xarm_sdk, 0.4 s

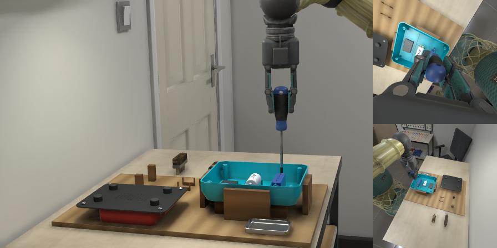R 535 -6 1094, 0 0 -100, -100 -10 0, 31. Base. Camera 395 1362 1339, 25 -95 -20, -97 -25 -4
arm.set_servo_cartesian([535.3, -6.4, 1093.7, 179.8, 0.1, -84.4])
arm.set_gripper_position(233)
base.move(0.0, 0.0, 0.0)

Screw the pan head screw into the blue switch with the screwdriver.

arm.set_servo_cartesian([533.1, -3.6, 1090.5, 179.9, 0.2, -135.2])
arm.set_gripper_position(2)
base.move(0.0, 0.1, 0.0)
